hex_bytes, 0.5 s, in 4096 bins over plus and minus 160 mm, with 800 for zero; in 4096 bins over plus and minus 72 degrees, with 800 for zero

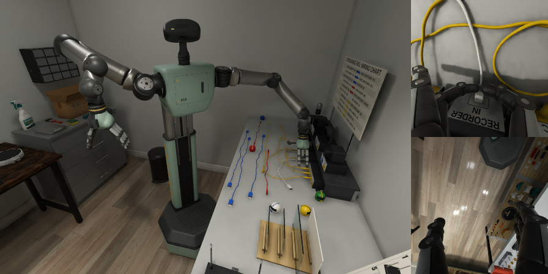R -410 397 702, 0 100 0, 100 0 10, 126, tips 0 -75 145, 23 74 147, 0 74 147, -23 74 147. L 621 752 1084, 3 98 -21, 31 19 93, 2, tips 0 12 128, 23 -96 135, 0 -7 129, -23 -95 135. Base. Camera 764, -1 46 89, 100 2 0

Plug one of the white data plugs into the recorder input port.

7FD806800800800800000800800800800800800800800800800800800833821801800800800E1B8008628058007E17EB8007858038007DD7E8800800800
